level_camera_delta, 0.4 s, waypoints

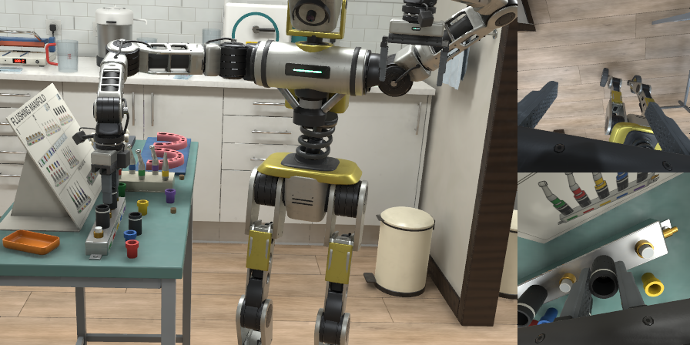R -328 561 1519, 0 100 0, 16 0 99, 29. L 341 236 1457, 0 100 0, -96 0 27, 110. Base. Camera 626, 1 30 95, 100 -5 0

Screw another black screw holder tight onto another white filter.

R500500500500605500471 L500500500 B500500500
